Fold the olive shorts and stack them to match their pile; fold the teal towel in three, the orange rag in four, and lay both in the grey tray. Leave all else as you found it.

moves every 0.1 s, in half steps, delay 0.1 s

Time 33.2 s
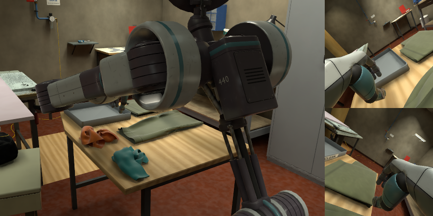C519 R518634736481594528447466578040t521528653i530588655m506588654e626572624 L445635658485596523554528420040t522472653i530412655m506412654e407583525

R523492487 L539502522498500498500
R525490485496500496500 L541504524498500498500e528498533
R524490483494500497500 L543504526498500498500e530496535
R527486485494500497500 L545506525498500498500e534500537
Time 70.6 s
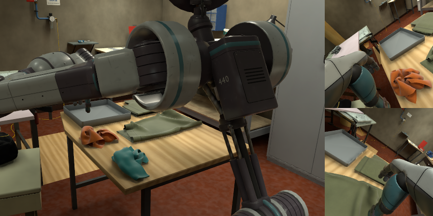C519 R520613692500600500444500583100t521498654i530618655m506618655e639557620 L413613595500600500556500417100t521502653i530382654m505382655e379569468

R485502490495502509500
R474502483491504513500
R467502475488506517500e500500500
R458502468484506522500e496498502
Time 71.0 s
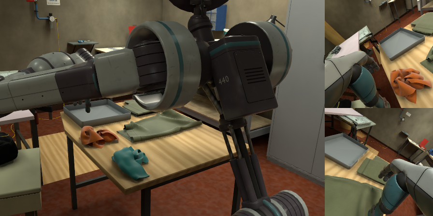C519 R516613690494600496445500584100t521498654i530618655m506618655e639558620 L413613595500600500556500417100t521502653i530382654m505382655e379569468

R450498463481508526500e496500502
R443496458475510529500e494504503
R439492454471512533500e492504503
R432488449468514538500e496508500
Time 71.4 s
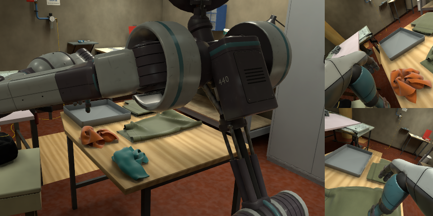C519 R505612682476596483450503587100t521498654i530618655m506618655e637558621 L413613595500600500556500417100t521502653i530382654m505382655e379569468

R430482443462516540500e492508503
R429476441456518541500e492508503
R430468443450520542500e490508503
R430462445444522544500e488510503
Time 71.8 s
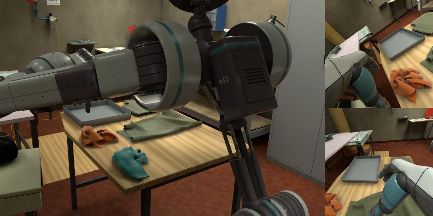C519 R489608669449578464458514590100t521498654i530618655m506618655e636559622 L413613595500600500556500417100t521502653i530382654m505382655e379569468

R432458447440524545500e490510503
R435452453434526545500e490510503
R439446460429526546500e488510503
R446444470422528545500e488512503
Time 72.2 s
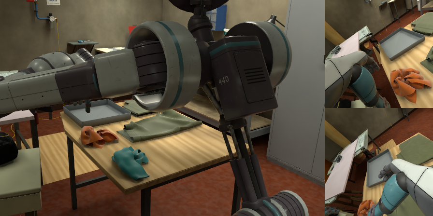C519 R473597657422538450466540585100t521498654i530618655m506618655e633561623 L413613595500600500556500417100t521502653i530382654m505382655e379569468

R455446479418528543500e486512503
R463448490414530541500e486512503
R470452503410530540500e484512504
R475464511406530540500e484516504
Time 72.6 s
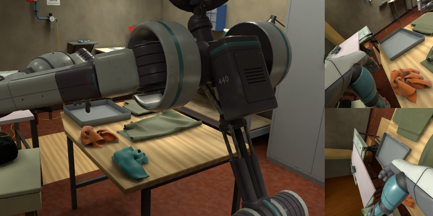C519 R462583654409483463463572558100t521498654i530618655m506618655e631563623 L413613595500600500556500417100t521502653i530382654m505382655e379569468

R482472522402532539500
R489482529400530539500
R492488535400530539500e480516504
R496502537399530537500e479508506
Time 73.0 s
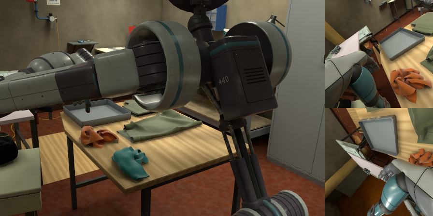C519 R458574660416446511447584510100t521498654i530618655m506618655e627567624 L413613595500600500556500417100t521502653i530382654m505382655e379569468

R498504536402530539500e477502509
R499516532400530539500e473504509
R499518528402530539500e471504509
R498524522404530539500e469504509
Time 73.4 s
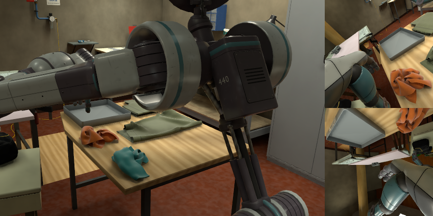C519 R459576670440455566423556470100t521498654i530618655m506618655e622568626 L413613595500600500556500417100t521502653i530382654m505382655e379569468

R497530512406530538500e467504510
R498534502409532536500e467500510
R497536490411532536500e467498510
R496538480415532533500e467500510
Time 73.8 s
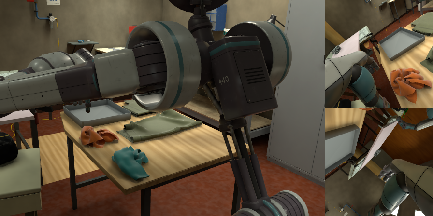C519 R460584674466499594406508467100t521498654i530618655m506618655e616569628 L413613595500600500556500417100t521502653i530382654m505382655e379569468

R497540472419532531500e467500508
R496542466423534528500e467498508
R498540460426534524500e469498507
R499540452432534519500e469500507
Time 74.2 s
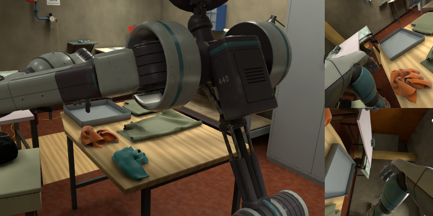C519 R460595669483549585404472497100t521498654i530618655m506618655e609569629 L413612595500600500556500417100t521502653i530382654m505382655e379569468

R501534450437534517500e471498507
R502532445441534514500e470498505
R504530445445534512500e474496505
R504524445451532509500e474496505
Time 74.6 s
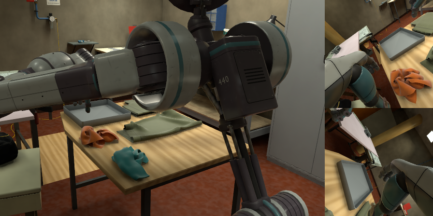C519 R460604657492582556413467535100t521498654i530618655m506618655e603569631 L413613595500600500556500417100t521502653i530382654m505382655e379569468

R506522447456530507500e476496505
R507518449460528504500e480496504
R507514453466526502500e480494504
R507512457470524499500e478498502
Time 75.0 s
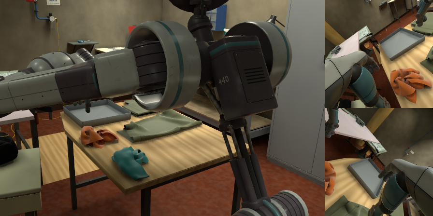C519 R462610644496596528426478563100t521498654i530618655m506618655e599568631 L413613595500600500556500417100t521502653i530382654m505382655e379569468

R508510461474522499500e480500502
R507508467478518498500e484498502
R507506473482516498500e486498501
R506502477486512498500e488496501
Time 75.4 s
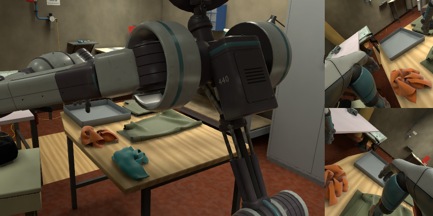C519 R464612635498600509437492577100t521498654i530618655m506618655e595568632 L413613595500600500556500417100t521502653i530382654m505382655e379569468

R504502481490510497500e492498503
R503500488494506499500
R501502494496504498500
hold
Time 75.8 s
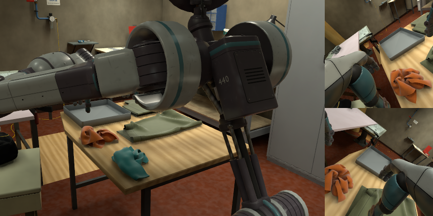C519 R465613631500600501443499582100t521498654i530618655m506618655e594568632 L413613595500600500556500417100t521502653i530382654m505382655e379569468

hold
hold
hold
B500498500
B500496500
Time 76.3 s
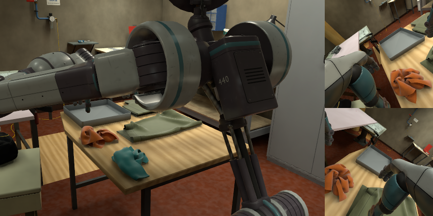C519 R465613630500600500444500583100t521498654i530618655m506618655e593568632 L413613595500600500556500417100t521502653i530382654m505382655e379569468

B500493500
B500491500
B500488500
B500486500
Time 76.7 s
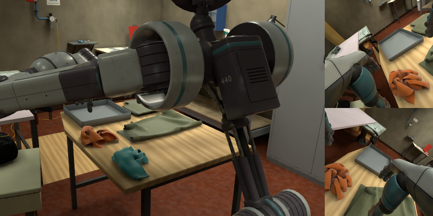C519 R467613632500600500444500583100t521498654i530618655m506618655e595568634 L416613597500600500556500417100t521502653i530382654m505382655e381569469

B500483500
B500481500
B500479500
B500477500
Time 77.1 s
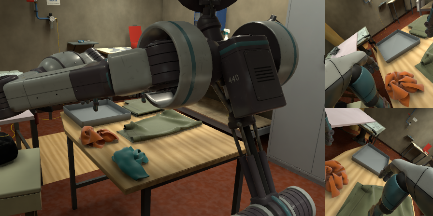C519 R473613636500600500444500583100t521498654i530618655m506618655e601568637 L422613601500600500556500417100t521502653i530382654m505382655e387569473

B500474500
B500472500
B500470500
B500469500
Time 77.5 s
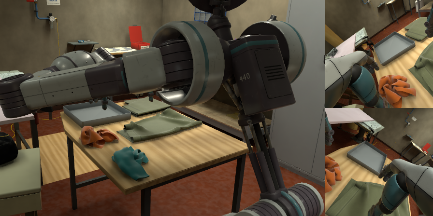C519 R483613642500600500444500583100t521498654i530618655m506618655e610568643 L431613607500600500556500417100t521502653i530382654m505382655e396569479

B500467501
B500466501
B500464500
B500463500
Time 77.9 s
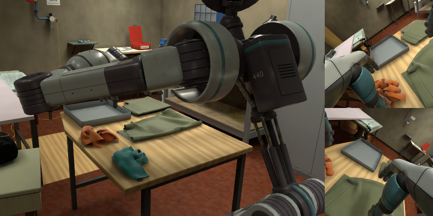C519 R494613650500600500444500583100t521498654i530618655m506618655e621568651 L442613615500600500556500417100t521502653i530382654m505382655e407569487

B500462500
B500461500
B500460500
B500460500
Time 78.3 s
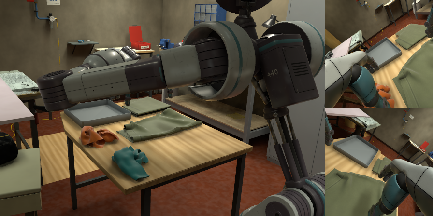C519 R508613660500600500444500583100t521498654i530618655m506618655e634568660 L456613624500600500556500417100t521502653i530382654m505382655e420569496

B500459500
B500459500
B500459500
B500459500
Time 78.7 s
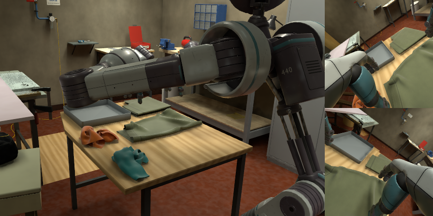C519 R522613669500600500444500583100t521498654i530618655m506618655e649568670 L470613634500600500556500417100t521502653i530382654m505382655e435569506

B500459500
B500459501
B500460501
B500460500
